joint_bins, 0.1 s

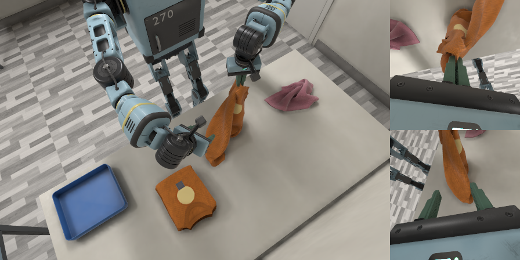R joints 97 20 -85 32 -53 99 -101, 583 -178 296, -29 61 -73, 90 44 1, 61. L joints 91 19 -75 89 81 -102 41, 475 60 276, 0 -1 -100, -45 -89 1, 3. Torso joints 506. Base. Camera 867 -329 999, -40 17 -90, 52 85 -7

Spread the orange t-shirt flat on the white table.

125 138 132 141 134 124 134 162 138 129 124 126 137 129 117 0 128 128 128 128
